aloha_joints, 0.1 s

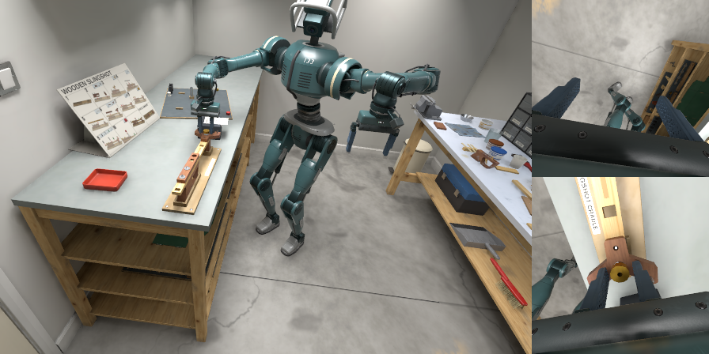R joints 79 15 -75 66 -104 96 4, 561 -74 123, 0 1 -100, 71 -71 -1, 35. L joints 9 107 -3 93 -73 95 -133, 353 535 268, -1 0 -100, 71 -71 -1, 110. Torso joints 427. Base. Camera 1158 855 690, -60 -55 -58, -73 68 10
[0.157, 1.871, -0.060, 1.625, -1.272, 1.664, -2.323, 1.00, 1.387, 0.258, -1.313, 1.154, -1.815, 1.679, 0.073, 0.32, 0.427, 0.000, 0.000, 0.000]

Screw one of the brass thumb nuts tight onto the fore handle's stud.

[0.158, 1.871, -0.060, 1.625, -1.272, 1.664, -2.323, 1.00, 1.404, 0.262, -1.343, 1.153, -1.787, 1.662, -0.404, 0.32, 0.427, 0.000, 0.000, 0.000]
